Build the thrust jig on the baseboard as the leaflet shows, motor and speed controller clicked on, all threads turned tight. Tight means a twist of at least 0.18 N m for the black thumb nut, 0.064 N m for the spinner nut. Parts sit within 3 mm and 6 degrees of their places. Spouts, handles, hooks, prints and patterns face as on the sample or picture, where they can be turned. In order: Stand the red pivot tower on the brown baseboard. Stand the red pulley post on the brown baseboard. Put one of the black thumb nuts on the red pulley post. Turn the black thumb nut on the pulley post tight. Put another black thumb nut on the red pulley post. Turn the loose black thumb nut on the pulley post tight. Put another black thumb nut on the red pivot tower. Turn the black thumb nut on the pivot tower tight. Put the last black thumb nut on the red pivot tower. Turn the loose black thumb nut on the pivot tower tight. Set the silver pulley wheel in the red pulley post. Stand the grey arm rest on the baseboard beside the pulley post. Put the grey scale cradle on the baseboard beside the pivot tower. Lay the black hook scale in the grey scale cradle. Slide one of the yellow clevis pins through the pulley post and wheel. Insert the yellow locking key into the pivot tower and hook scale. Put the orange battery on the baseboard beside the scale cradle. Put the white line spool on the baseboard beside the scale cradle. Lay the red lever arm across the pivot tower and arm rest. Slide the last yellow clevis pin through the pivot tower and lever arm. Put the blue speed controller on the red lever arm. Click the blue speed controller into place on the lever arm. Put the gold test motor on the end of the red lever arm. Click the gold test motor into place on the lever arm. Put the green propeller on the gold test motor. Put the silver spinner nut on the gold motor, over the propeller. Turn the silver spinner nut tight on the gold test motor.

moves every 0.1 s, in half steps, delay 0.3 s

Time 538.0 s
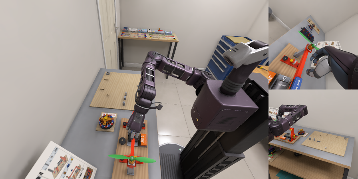C542 R506635325483598505472500404027t512520604i520558605m505559605r492534556l482533550e531587411

R501486498e500488500
R503472497e500474502
R503458497e500460502
R503448497e500454502
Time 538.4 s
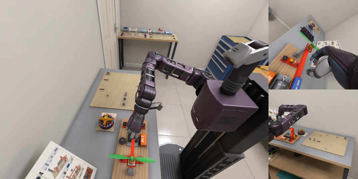C542 R506635325483598505471500404027t512520604i520558605m505559605r492534556l482533550e531586411

R501442498e500448502
R502448500e500450502
R502452500e500452502
R501454498e500454500
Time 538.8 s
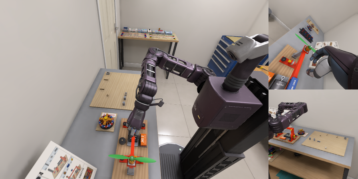C542 R506627325483598505471500404027t512520604i520558605m505559605r492534556l482533550e531580411

R501454498e500454500
R501456498e500454500
R501454498e500454502
R501452498e500454500
